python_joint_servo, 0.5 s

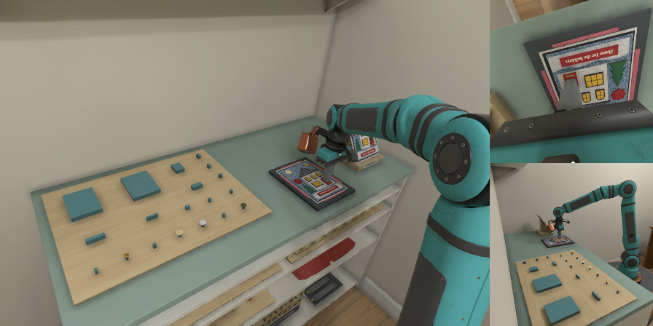R joints 57 8 106 0 66 -34, 415 -542 813, 0 0 -100, 39 92 0, 0. Camera 247 365 1417, 40 -73 -55, -85 -52 8
arm.servo_j([0.991, 0.138, 1.855, -0.001, 1.147, -0.594])
arm.gripper.move(0.000)

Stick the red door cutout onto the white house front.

arm.servo_j([0.973, 0.116, 1.837, 0.000, 1.189, -0.541])
arm.gripper.move(0.032)
